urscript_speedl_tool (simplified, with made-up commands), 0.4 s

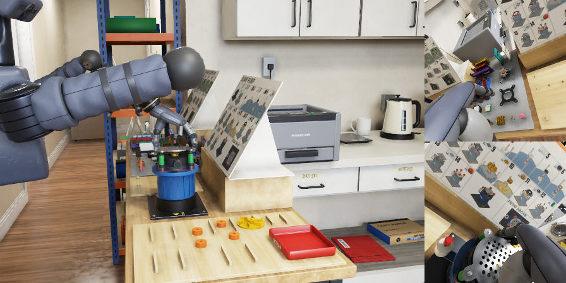R -118 265 1199, 0 100 0, 98 0 20, 91, tips 14 -1 124, 22 106 124, 2 104 126, -14 101 122, -22 39 58. L -321 206 1516, 0 100 0, -85 0 -53, 96, tips 15 12 123, 21 -106 124, 4 -106 125, -13 -107 122, -28 -104 102. Base. Camera 446, 0 20 98, 100 1 0

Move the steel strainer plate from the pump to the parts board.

right: speedl(in_tool([0.001, 0.001, -0.004, 0.00, 0.00, 0.00]), a=5)
right: rq_move(53)
right: set_thumb([-0.001, 0.000, 0.000])
right: set_index([0.000, 0.003, -0.002])
right: set_middle([0.000, 0.000, 0.000])
right: set_ring([0.000, 0.000, 0.000])
right: set_little([0.000, 0.000, 0.000])
left: speedl(in_tool([0.000, 0.000, 0.000, 0.00, 0.00, 0.00]), a=5)
left: rq_move(0)
left: set_thumb([0.000, 0.000, 0.000])
left: set_index([0.000, 0.000, 0.000])
left: set_middle([0.000, 0.000, 0.000])
left: set_ring([0.000, 0.000, 0.000])
left: set_little([0.000, 0.000, 0.000])
set_base([0.000, 0.000, 0.000])
